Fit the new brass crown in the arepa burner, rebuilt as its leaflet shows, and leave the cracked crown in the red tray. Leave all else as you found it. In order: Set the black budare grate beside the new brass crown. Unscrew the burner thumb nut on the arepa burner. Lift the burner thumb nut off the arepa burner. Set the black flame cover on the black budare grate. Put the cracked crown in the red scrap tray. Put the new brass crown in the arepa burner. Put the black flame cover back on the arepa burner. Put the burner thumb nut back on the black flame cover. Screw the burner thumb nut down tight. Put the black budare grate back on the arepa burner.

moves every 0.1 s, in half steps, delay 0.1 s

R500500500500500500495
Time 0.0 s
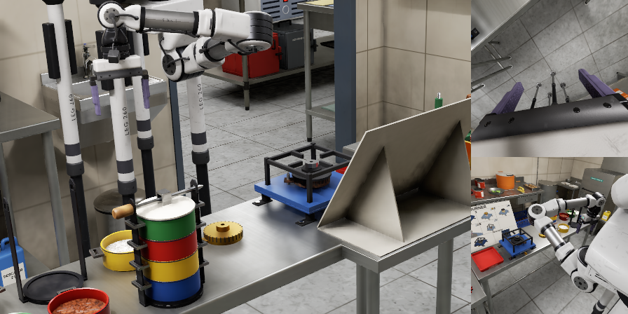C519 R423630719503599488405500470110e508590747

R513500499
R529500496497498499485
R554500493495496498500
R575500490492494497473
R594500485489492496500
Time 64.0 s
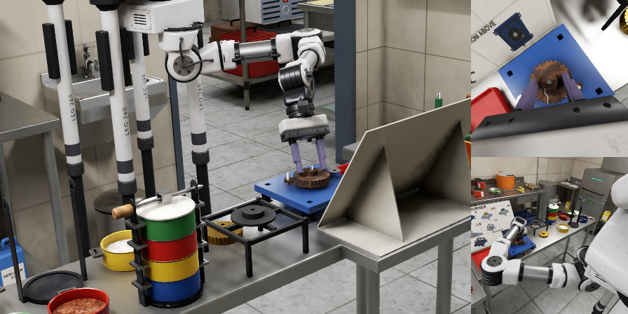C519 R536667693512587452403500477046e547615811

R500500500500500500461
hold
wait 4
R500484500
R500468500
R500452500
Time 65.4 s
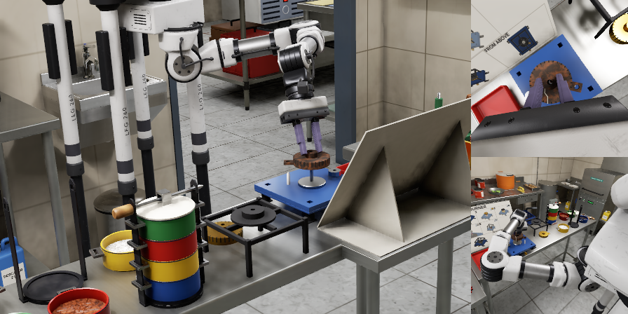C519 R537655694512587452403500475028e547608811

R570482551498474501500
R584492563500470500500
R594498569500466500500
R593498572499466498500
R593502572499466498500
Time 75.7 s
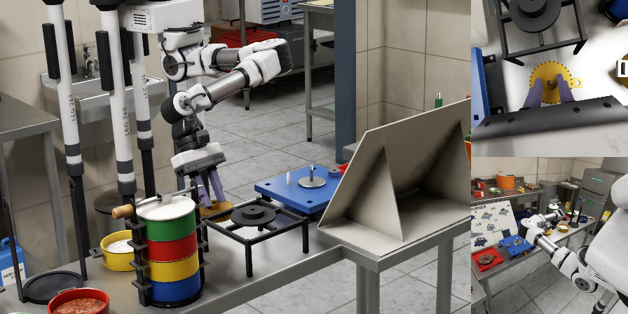C519 R477668659530586459419500441029e519609750

R518414525500518500500
R540430530500518500500
R561448538500520500500
R584470547498522501500
R595484553498522501500
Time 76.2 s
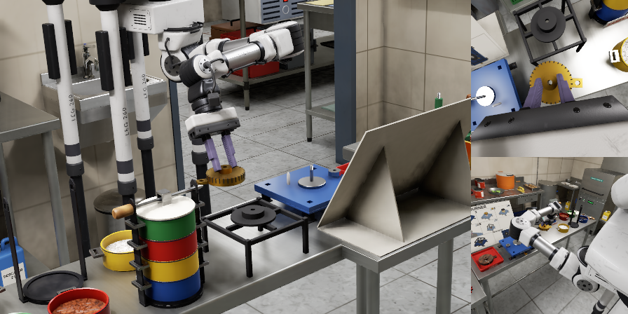C519 R487651667522587455410500456029e528600763

R601494557500522500500
R600498555500524500500
R602498554500524500500
R602498554500522500500
R600498555499522498500
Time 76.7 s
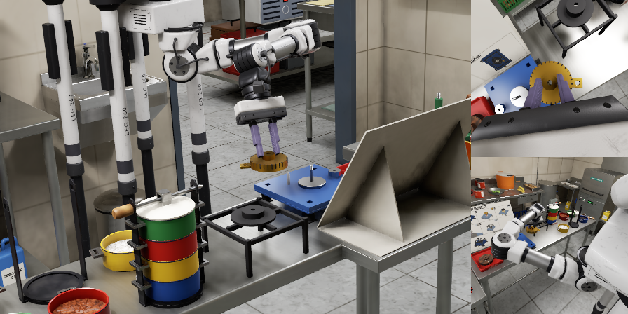C519 R513650681512586451403500475029e542604789

R598500554499522498500
R586504548500520500500
R570508538498516501500
R544518524500512500500
R522522514500508500500
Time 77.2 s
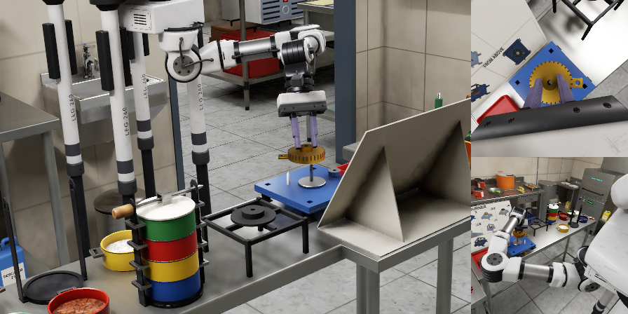C519 R533652692504586450400500491029e547612810

R506516504
R501504502
hold
hold
hold
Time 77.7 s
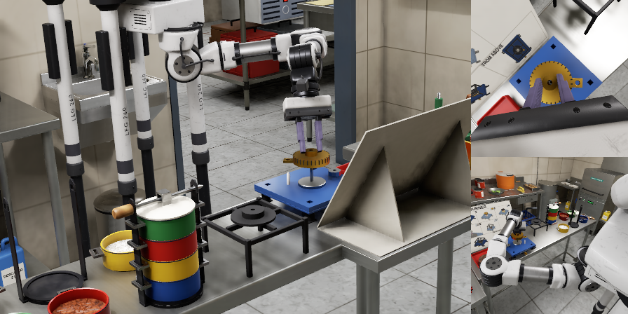C519 R536655693502586450400500494029e547614813

hold
R500500500499500498500
R498502501501500497500
R498504501
R498506501
R500508500
R501510502
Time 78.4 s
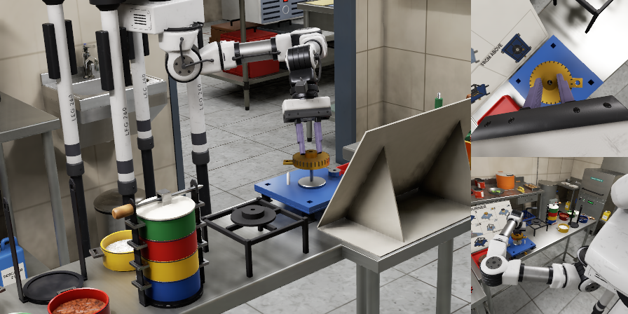C519 R536656693503587450400501494029e547614812

R501510502
R501510502
R500508500
R500508500
R498508501
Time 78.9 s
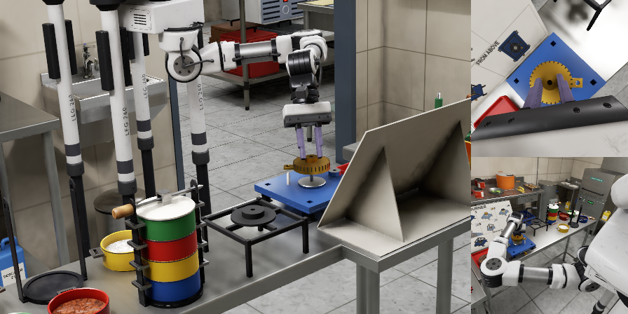C519 R536659693503587450400501494029e548616812

R498508501
R501508502
R501508502
R501510502
R500510500
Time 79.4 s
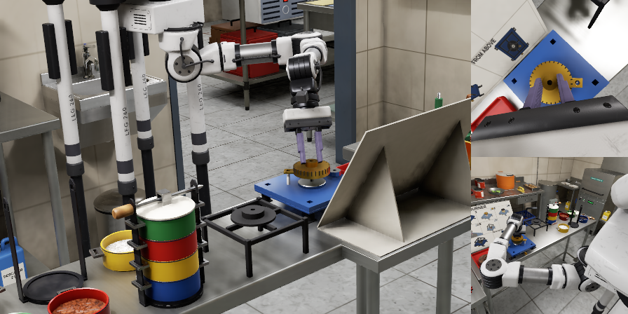C519 R536662693503587450400501495029e548617813

R500508500
R498508501
R499508503
R501508502
R501508502
